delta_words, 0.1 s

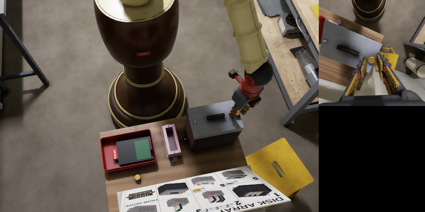R 279 1044 468, -1 100 0, 81 1 59, 33. Base. Camera 1260, -1 90 43, 100 2 0

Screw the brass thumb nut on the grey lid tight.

R left 1 ccw 4 close 21 B500500500
